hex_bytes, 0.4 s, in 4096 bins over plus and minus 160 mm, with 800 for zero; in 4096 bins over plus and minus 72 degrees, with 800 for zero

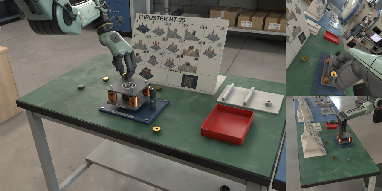R -95 454 1035, 1 100 1, 65 0 -76, 15, tips 21 40 148, 31 73 149, 8 76 150, -14 51 67. Base. Camera 565, -2 47 88, 100 5 0

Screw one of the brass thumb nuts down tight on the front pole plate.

80D8058027F780AABCFF87F3800801800800800800800800800800800800800800
